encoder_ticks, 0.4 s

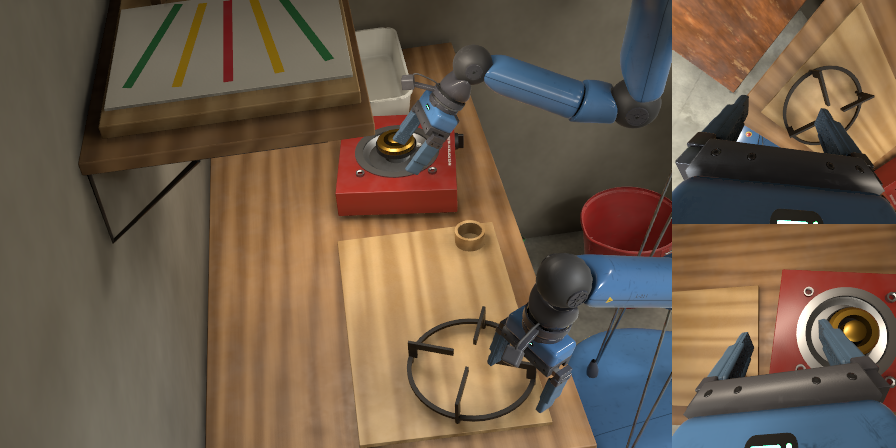R joints 21 -3 117 10 -78 163, 517 -345 152, 61 -5 -79, -6 -100 1, 92. L joints 8 12 106 7 -106 -162, 532 256 148, 22 -8 -97, 38 -91 16, 94. Torso joints 695. Base. Camera 921 1077 1291, -12 -74 -66, -96 25 -10
2292,2015,3376,2167,1163,3900,92,2142,2179,3254,2125,846,201,94,695,0,0,2048

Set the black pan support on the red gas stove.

2173,2009,3382,2211,1122,3842,54,2143,2179,3254,2125,846,201,94,695,0,0,2048
